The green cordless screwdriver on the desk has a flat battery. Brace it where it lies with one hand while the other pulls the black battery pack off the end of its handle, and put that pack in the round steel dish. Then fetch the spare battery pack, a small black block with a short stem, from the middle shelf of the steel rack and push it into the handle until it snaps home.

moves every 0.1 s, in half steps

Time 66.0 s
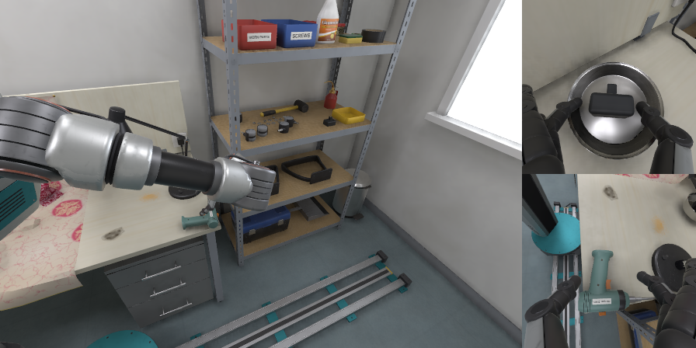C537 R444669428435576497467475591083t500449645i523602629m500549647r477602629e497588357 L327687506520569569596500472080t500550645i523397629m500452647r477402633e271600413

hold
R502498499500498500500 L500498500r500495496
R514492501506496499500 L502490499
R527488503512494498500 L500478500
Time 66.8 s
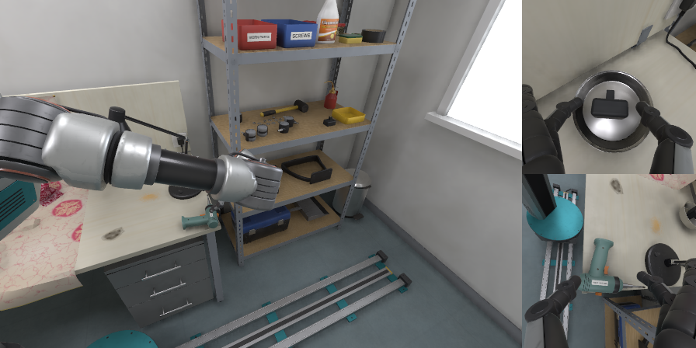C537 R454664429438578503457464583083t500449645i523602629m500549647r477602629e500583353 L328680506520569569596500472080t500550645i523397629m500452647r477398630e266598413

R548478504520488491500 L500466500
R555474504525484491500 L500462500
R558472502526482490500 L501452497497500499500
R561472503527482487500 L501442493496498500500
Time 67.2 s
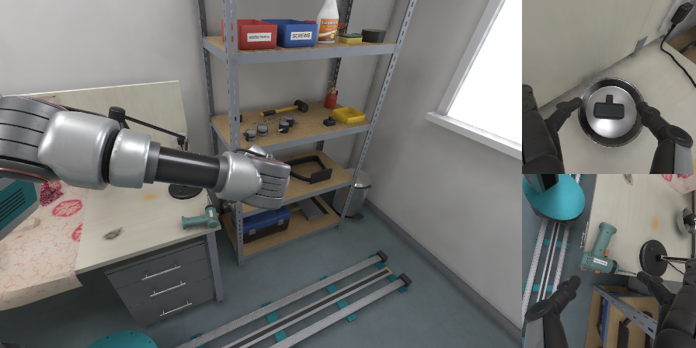C537 R465659430443582510445453570083t500449645i523602629m500549647r477602629e504578348 L327671506520570569596500472080t500550645i523397629m500452647r477398630e261594414

R559474504526482488500 L503426485492498498500
R557476503523482488500 L503412480487500498500e460452510
R551478502521486488500 L503404476485500497500e462446514
R546482500519488489500 L503402473484498495500
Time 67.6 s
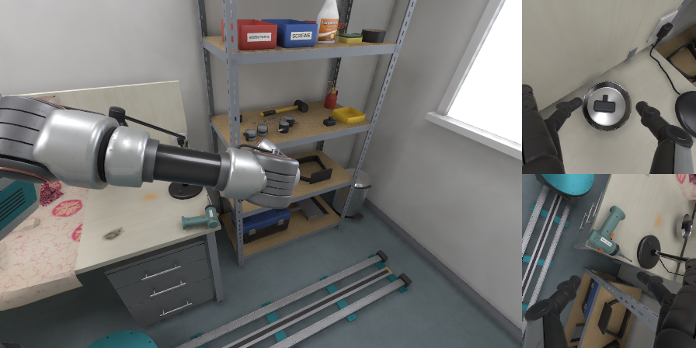C537 R478653431449584518433448553083t500449645i523602629m500549647r477602629e507572343 L328652502521575563596496473080t500550645i523397629m500452647r477398630e253585416

R539486501518488490500 L505400472482498496500
R539486501517488489500 L504398475482498496500
R537488500515488490500 L502400478485500497500
R537486500515488490500 L501398481485500497500
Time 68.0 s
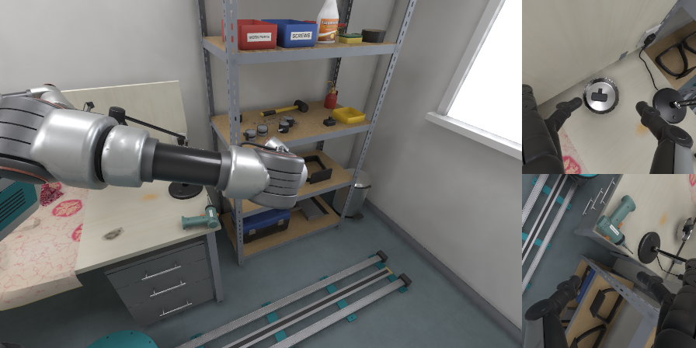C537 R487650431454585524424448539083t500449645i523602629m500549647r477602629e508569340 L329630496522581555596490476080t500550645i523397629m500452647r477398630e247575417

R538486502515490490500 L499396485486500499500
R537488500514490488500 L496398489488500500500
R534490500514490488500 L496400493491500500500
R532490501513490491500 L495408496491500500500
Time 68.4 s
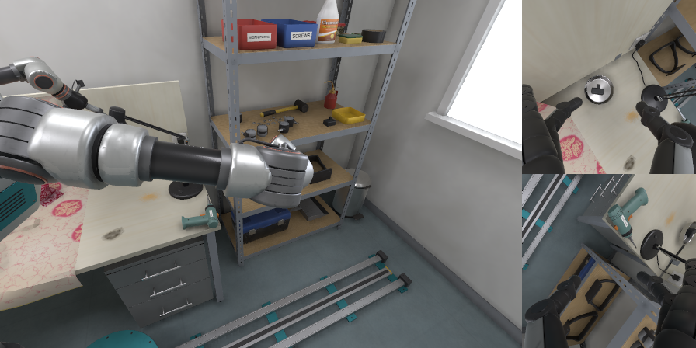C537 R495647431459586530417451527083t500449645i523602629m500549647r477602629e509566337 L328608493522585548597488477080t500550645i523397629m500452647r477398630e245565420

R528492501510492492500 L496426500
R519494501508494493500 L496448502496500502500
L498474501
hold
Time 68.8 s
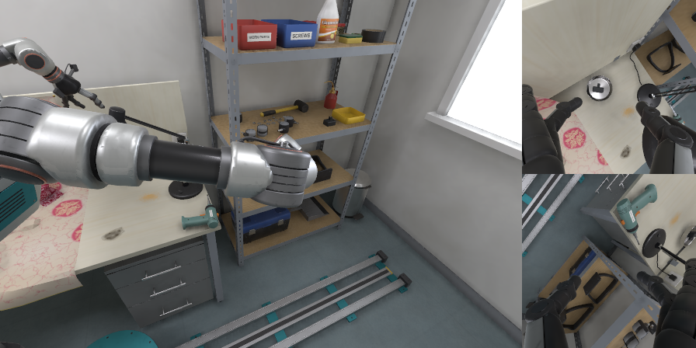C537 R499646431462586533414454520083t500449645i523602629m500549647r477602629e510564335 L327596492522587545597488477080t500550645i523397629m500452647r477398630e246559421

hold
hold
hold
R501500497 B500499500
B503494502
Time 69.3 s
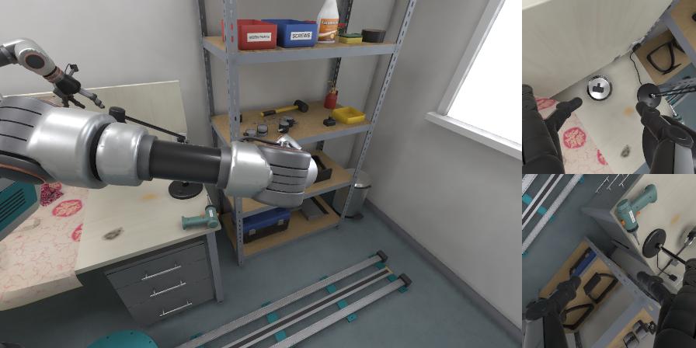C537 R500646431462586533414454520083t500449645i523602629m500549647r477602629e510564335 L327596492522587545597488477080t500550645i523397629m500452647r477398630e246559421

B507487504
L504500503 B511480506
B515473509
B518467511
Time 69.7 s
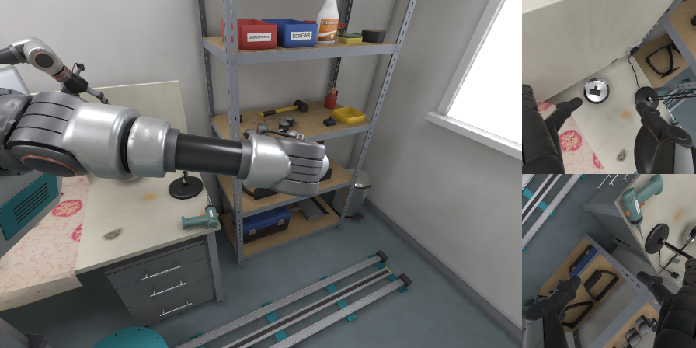C537 R507646439461586532413454518083t500449645i523602629m500549647r477602629e518564342 L333596496521586546597488479080t500550645i523397629m500452647r477398630e252559423

B520461513
B522456514
B525452516
B526447517
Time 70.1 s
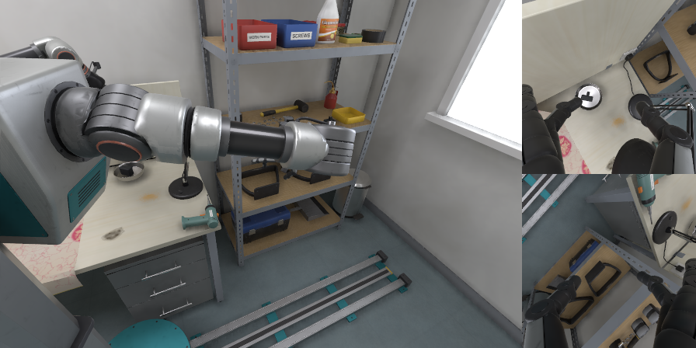C537 R522645454460586531412454514083t500449645i523602629m500549647r477602629e537564358 L346596504519586547598488484080t500550645i523397629m500452647r477398630e268559427

B527443518
B528440519
B527437520
B527436520
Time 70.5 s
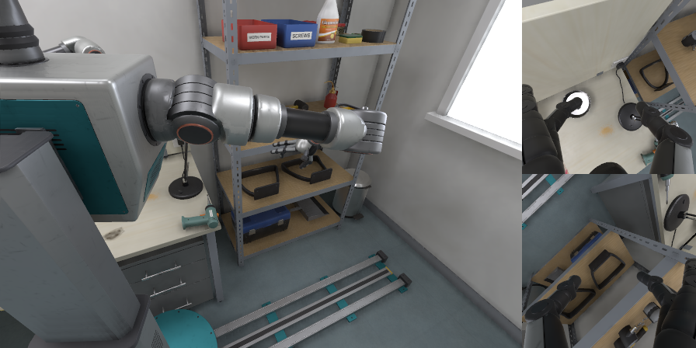C537 R542646475458586528412454509083t500449645i523602629m500549647r477602629e561564378 L363596514516587548599488490080t500550645i523397629m500452647r477398630e289559432

B527436520
B525435520
B523436520
B522438519
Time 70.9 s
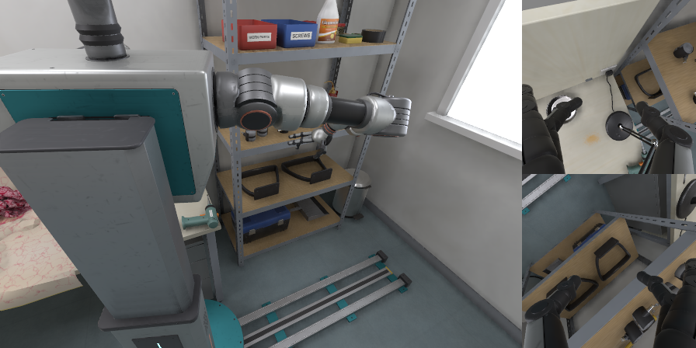C537 R561646495456586525411454504083t500449645i523602629m500549647r477602629e587564401 L380596523513587548599488496080t500550645i523397629m500452647r477398630e311559437

B520441518
B517445517
B515449516
B514454514
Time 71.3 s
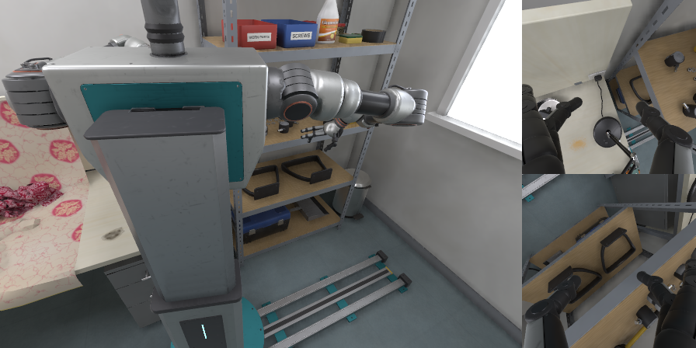C537 R577646512455586523411454499083t500449645i523602629m500549647r477602629e608564419 L395596530510587549599488501080t500550645i523397629m500452647r477398630e331559441

B512459512
B509465510
B507472508
B505479506
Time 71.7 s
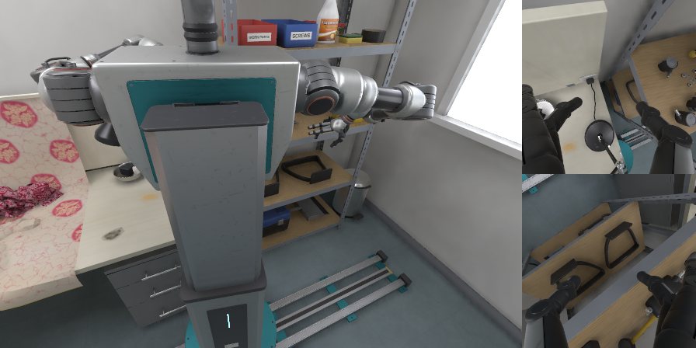C537 R587646521454586522412454496083t500449645i523602629m500549647r477602629e621564431 L404596534508587549599488504080t500550645i523397629m500452647r477398630e343559444

B503487504
B501494502
hold
hold
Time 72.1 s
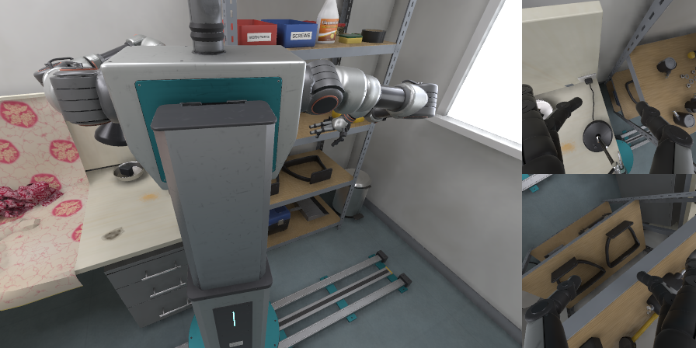C537 R588646522454586521411454496083t500449645i523602629m500549647r477602629e624564433 L405596535508587549599488504080t500550645i523397629m500452647r477398630e346559444

hold
hold
hold
R511490517507496496500t500496500m500505500
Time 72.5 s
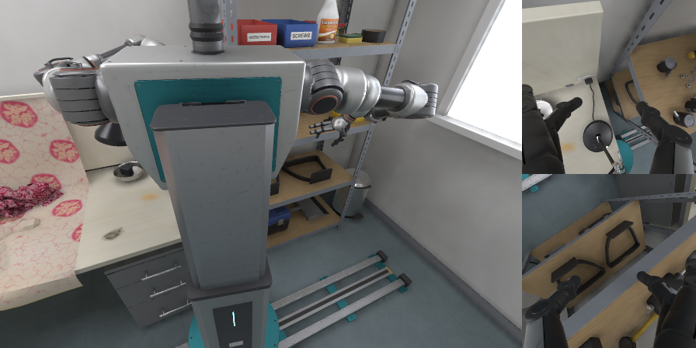C537 R588646523454586522411454495084t500448645i523602629m500550647r477602629e624564433 L405596535508587549599488504080t500550645i523397629m500452647r477398630e346559444

R521478534515494494500t500490500m500510500
R530470547522490490500t500485500m500515500
R539466559526488486500t500482500m500517500
R544468565527488483500t500488500
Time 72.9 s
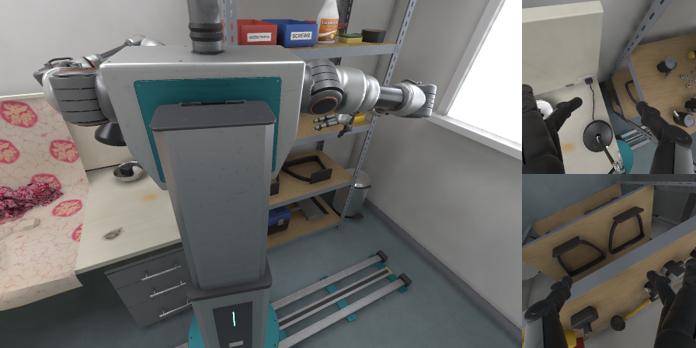C537 R596639534460585533409464481117t500433645i523602629m500567647r477602629e623564435 L405596535508587549599488504080t500550645i523397629m500452647r477398630e346559444

R546472564529488482500t500492500
R545472562528486480500t500495500m500502500
R544474560528488480500t500498500
R542476559527488478500
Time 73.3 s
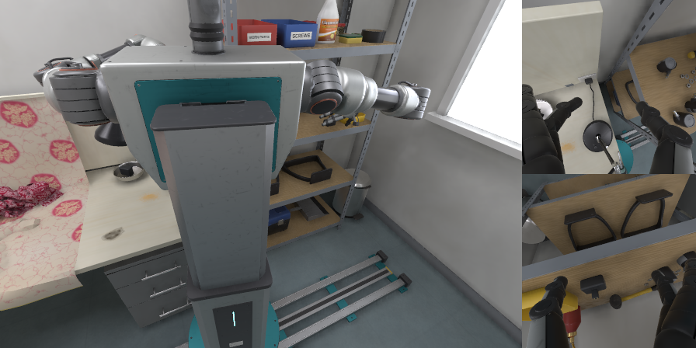C537 R606633548468582547408483466126t500427645i523602629m500571647r477602629e621567439 L405596535508587549599488504080t500550645i523397629m500452647r477398630e346559444

R537476555525490479500
R529482545520492482500
R522486531516494487500
R511492517
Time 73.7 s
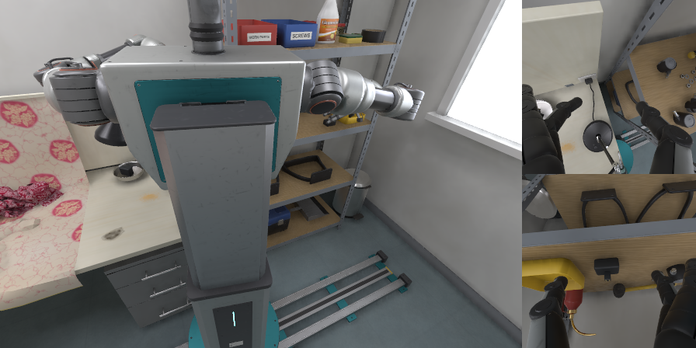C537 R612629557474579556409499459126t500427645i523602629m500571647r477602629e618569443 L405596535508587549599488504080t500550645i523397629m500452647r477398630e346559444

hold
hold
hold
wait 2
R498500501
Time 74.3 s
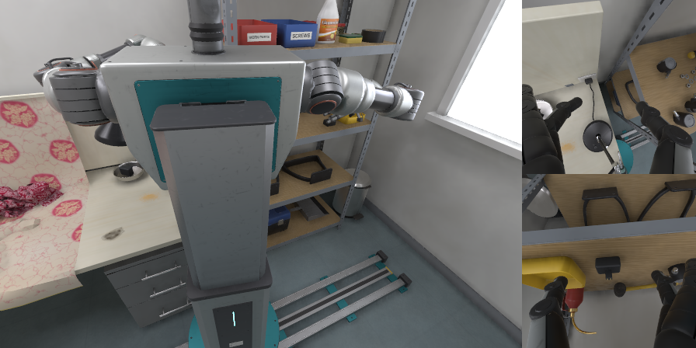C537 R612629557474579556409499459126t500427645i523602629m500571647r477602629e618569443 L405596535508587549599488504080t500550645i523397629m500452647r477398630e346559444

hold
hold
hold
R494512515t500505500m500495500
R489522526t500511500m500489500
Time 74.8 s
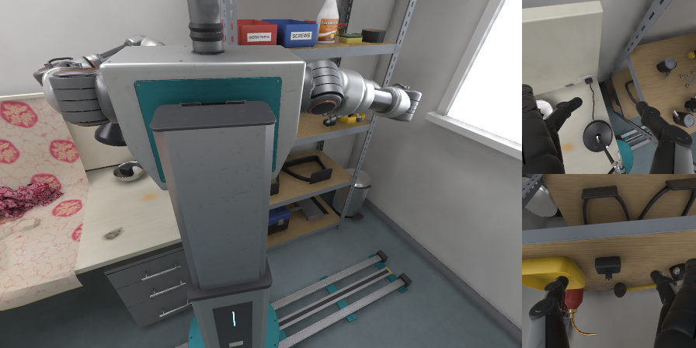C537 R611631559474579556409499459121t500430646i523602629m500568647r477602629e617570444 L405596534508587549599488504080t500550645i523397629m500452647r477398630e346559444

R486528533t500511500m500489500
R487526534501500497500t500509499m500489499
R486526533t500506499m500489499
R486526533t500506500m500489500
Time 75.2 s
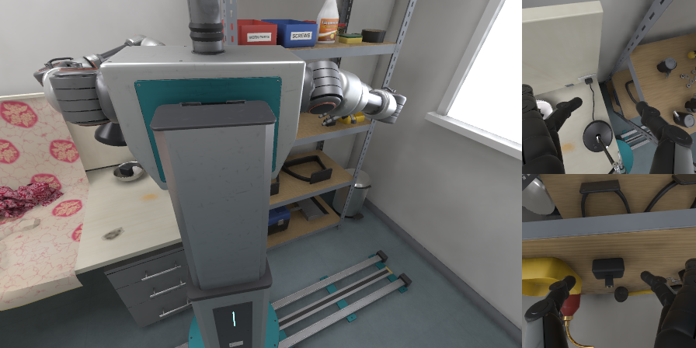C537 R609636566475579556409500459095t500441645i523602629m500553646r477602629e611575452 L405596535508587549599488504080t500550645i523397629m500452647r477398630e346559444

R486526533500500500500t500506499m500488500
R488526532t500507499m500487500
R489524529t500508500m500488500
R488520525t500509500m500488500
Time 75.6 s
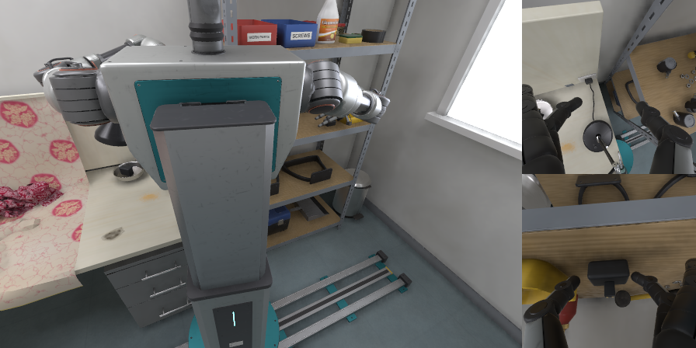C537 R606642573474579556409500458074t500448645i523602629m500539646r477602629e602579461 L405596535508587549599488504080t500550645i523397629m500452647r477398630e346559444

R493512513t500509500m500495500
Rt500509500m500500501
Rt500509500m500502500
Rt500509500
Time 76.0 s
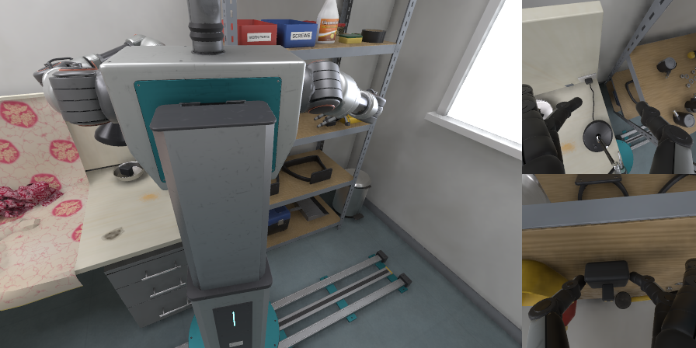C537 R605643574474579556409500459062t500458645i523602629m500537647r477602629e599580463 L405596535508587549599488504080t500550645i523397629m500452647r477398630e346559444

R501500502t500502500m500498499
Rt500506499i500498502m500485497r500498502
Rt500518497i500495504m500467491r500495504
Rt500530492i500494505m500455482r500494505
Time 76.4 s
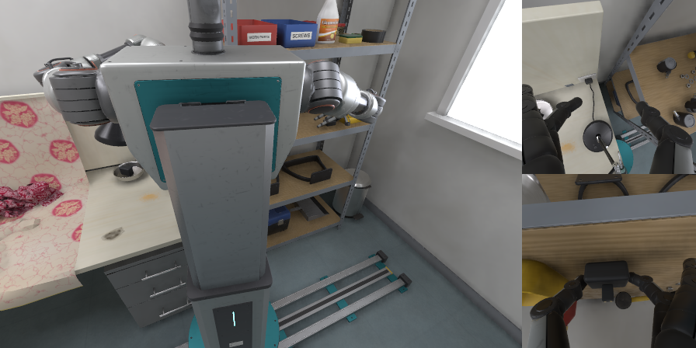C537 R605643574475579556409500459056t500459645i523600631m500533646r477600631e599580463 L405596535508587549599488504080t500550645i523397629m500452647r477398630e346559444

Rt500533491i500494505m500455481r500494505
Rt500535489i500494505m500454480r500494505
Ri500493505r500493505
Ri500493505r500493505
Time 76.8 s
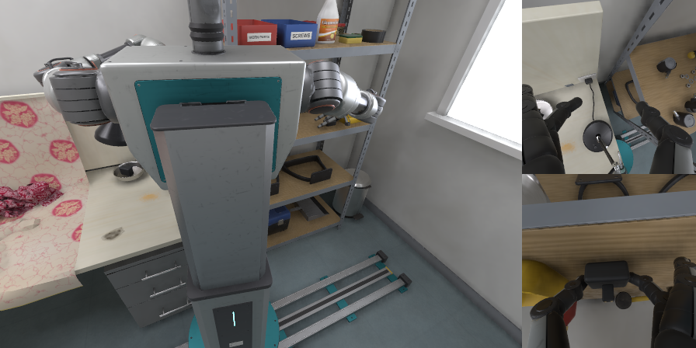C537 R605643574475579556409500459055t500461644i523592637m500533646r477592637e599580463 L405596535508587549599488504080t500550645i523397629m500452647r477398630e346559444

Rt500533490i500493504r500493504
Rt500532491i500493504r500493504
R501488497i500493504m500454480r500493504 L502496499
R503468494i500493504r500493504 L506492499498502501500
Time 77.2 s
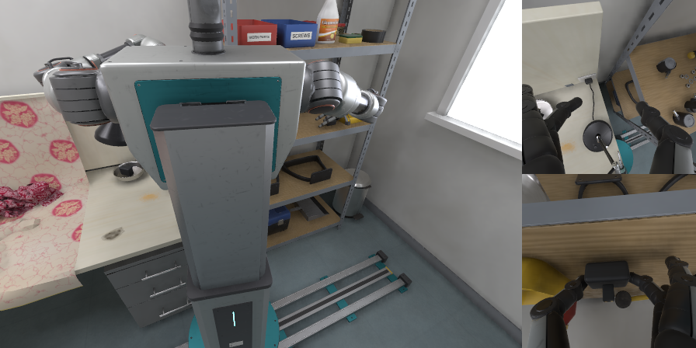C537 R606641574475579556409500459055t500461644i523584642m500534646r477584642e600579463 L405596535508587549599488504080t500550645i523397629m500452647r477398630e346559444

R509454484i500493503r500493503 L512488498497504499500
R514454467 L514484497497504499500
R526462447 L514482497496504502500
R536470428 L514484497496504502500
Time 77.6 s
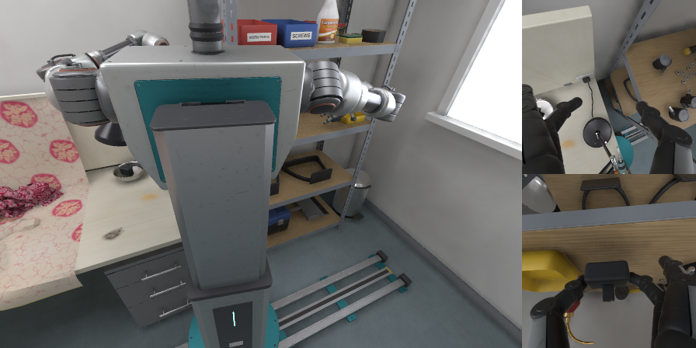C537 R610632565475579556409501459055t500461644i523578645m500534646r477578645e610574454 L408592534509588547599489501080t500550645i523397629m500452647r477398630e348557446

R540478414 L514484497497504499500
R538486406499500503500 L514484497497504499500
R516492421493502508500 L513484495496504500500
R479504445486508517500 L516482496496504500500
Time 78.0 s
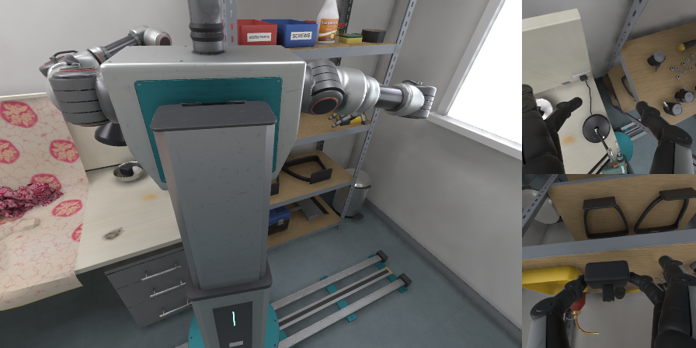C537 R615630547473580554408496461055t500461644i523578645m500534646r477578645e623565436 L412588533511589544599488498080t500550645i523397629m500452647r477398630e350555448

R454512461481512519500 L518480499496506500500
R448516463478512521500 L520480498494506501500
R453514464481512519500 L520482496494506501500
R465508469485510515500 L515486494496504500500
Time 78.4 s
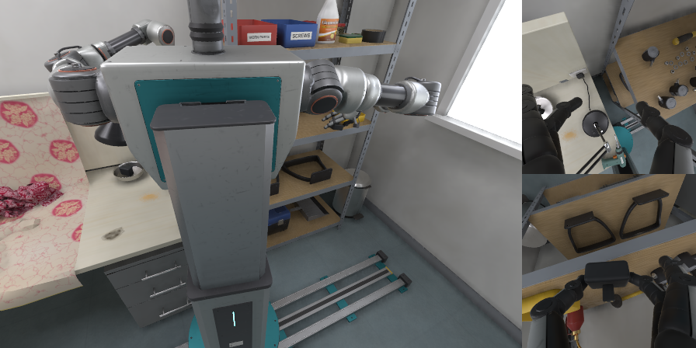C537 R604633540467582546407477472055t500461644i523578645m500534646r477578645e624562433 L416585532513591540599489495080t500550645i523397629m500452647r477398630e353552450

R477504478490504508500 L509490495
R489502492495500503500 L504494498500502500500
hold
hold
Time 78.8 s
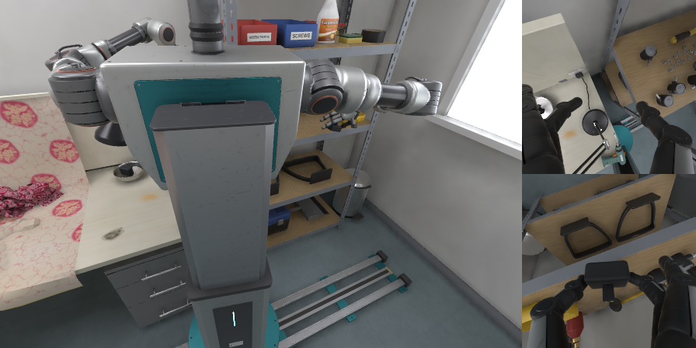C537 R601634538465583543407474474055t500461644i523578645m500534646r477578645e624561433 L417583532513591540599489494080t500550645i523397629m500452647r477398630e353552451

hold
hold
R499498498
R499498498 L497500499
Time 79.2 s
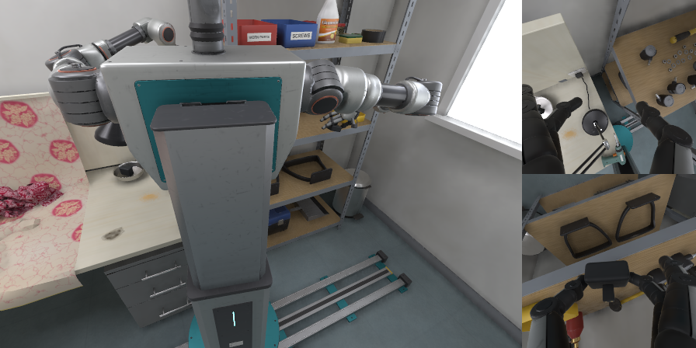C537 R601633538465583543407474474055t500461644i523578645m500534646r477578645e624561433 L417583532513591540599489494080t500550645i523397629m500452647r477398630e353552451

hold
R500498500
hold
hold
B500501500
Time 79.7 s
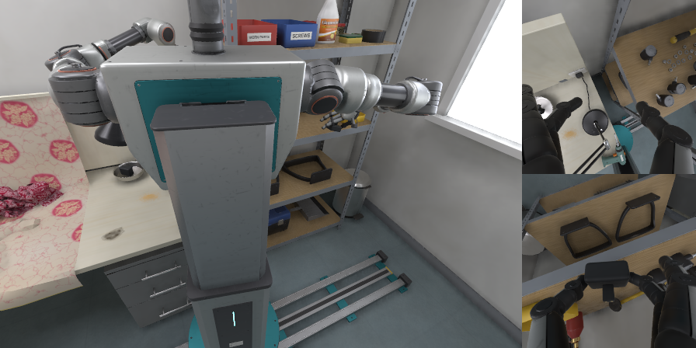C537 R601633538465583543407474474055t500461644i523578645m500534646r477578645e625561433 L417583532513591540599489494080t500550645i523397629m500452647r477398630e353552451

B499505499
B498512498
B496520496
B493527494
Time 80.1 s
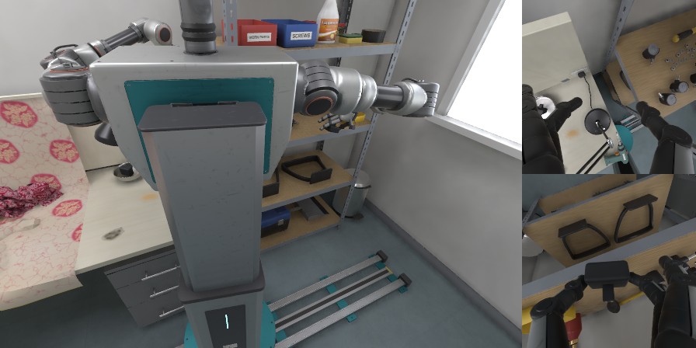C537 R597634535465583543407474475055t500461644i523578645m500533646r477578645e620561430 L413584530513591539599489493080t500550645i523397629m500452647r477398630e349552450

B491535492
B490542491
B488548489
B486553488
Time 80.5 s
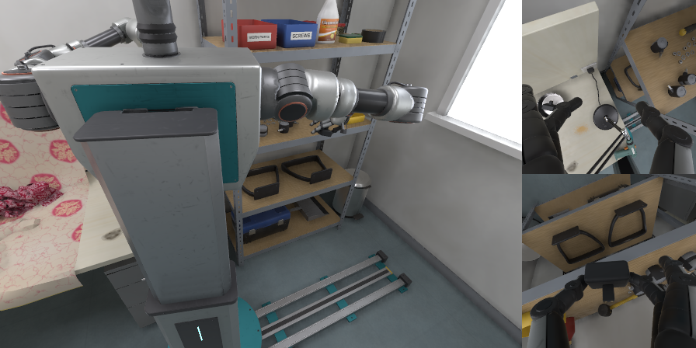C537 R584634522466583544406474478055t500461644i523578645m500534646r477578645e605561418 L399583524514591539599489490080t500550645i523397629m500452647r477398630e335552446

B485558488
B483562487
B481564486
B480565485
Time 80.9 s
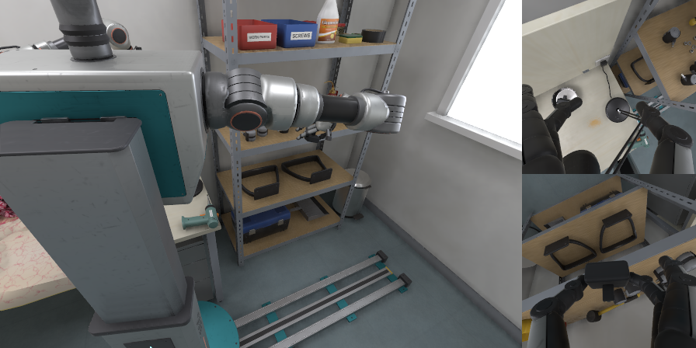C537 R564633505468583546405474481055t500461644i523578645m500534646r477578645e582561401 L379583514516591538598489486080t500550645i523397629m500452647r477398630e313552439

B479566485
B479566486
B478564486
B478561486
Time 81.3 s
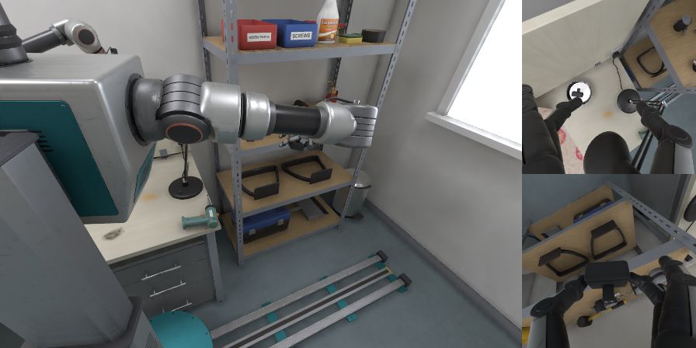C537 R543633486471583547404474486055t500461644i523578645m500534646r477578645e556561381 L359584503518591538598489481080t500550645i523397629m500452647r477398630e289552432

B479559487
B479555488
B481549489
B483543490
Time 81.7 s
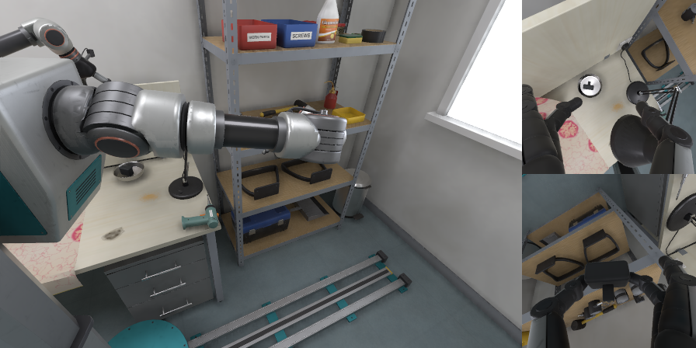C537 R525633470472583548404474489055t500461644i523578645m500534646r477578645e534561365 L342583494519591537597489478080t500550645i523397629m500452647r477398630e269552425

B485537491
B487531493
B490524495
B493516496
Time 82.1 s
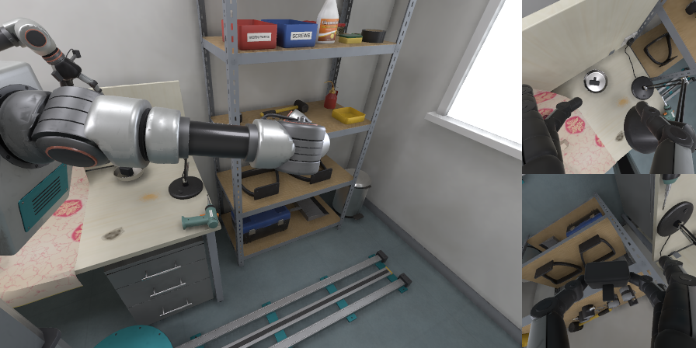C537 R515633462473583549404474491055t500461644i523578645m500534646r477578645e520561355 L332583489520591537596489476080t500550645i523397629m500452647r477398630e257552422

B496508498
hold
hold
hold
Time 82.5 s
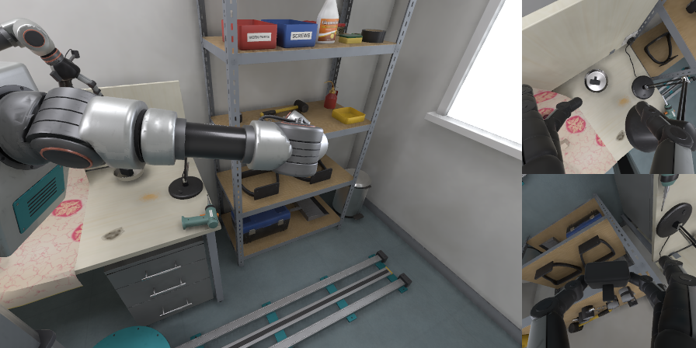C537 R515634461473583549404474491055t500461644i523578645m500534646r477578645e519561354 L333583489520591536596489476080t500550645i523397629m500452647r477398630e255552421

hold
hold
R488502495497502504500 L499500478498504501500t500503500m500497500
R477510492493504508500 L506504456496506505500t500508500m500491500
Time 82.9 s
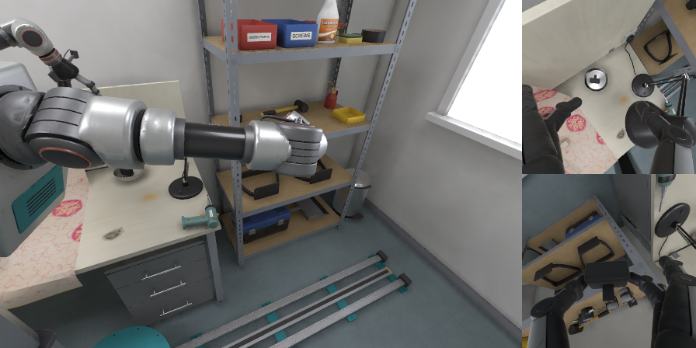C537 R513634460472583548404472493055t500461644i523578645m500534646r477578645e519561354 L332584486520591535596489474082t500551645i523397629m500451647r477398630e255552421

R466516487489508513500 L508508432494510506500t500514500m500486500
R456520483485510518500 L512510414492514507500t500516500m500483499
R446522480484512520500 L513516402490516508500
R441524480482512521500 L515522398489518506500t500509500m500493500
